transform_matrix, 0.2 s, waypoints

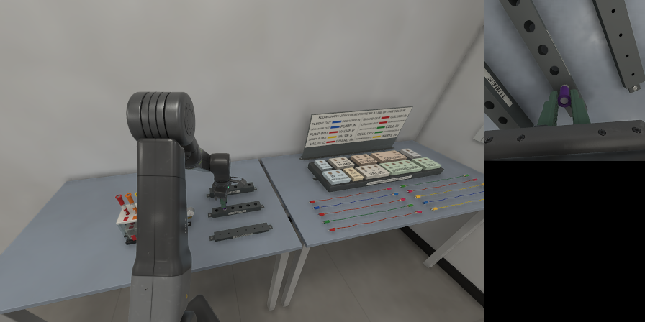R 382 -389 64, 0 0 -100, -61 79 0, 18. Base. Camera -103 -61 691, 62 -55 -56, -67 -74 0
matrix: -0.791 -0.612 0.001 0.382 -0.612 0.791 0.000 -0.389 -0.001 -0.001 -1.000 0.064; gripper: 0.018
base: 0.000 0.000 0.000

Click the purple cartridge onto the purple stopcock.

matrix: -0.791 -0.612 0.001 0.383 -0.612 0.791 0.000 -0.386 -0.001 -0.001 -1.000 0.125; gripper: 0.000
base: 0.000 -0.001 0.000
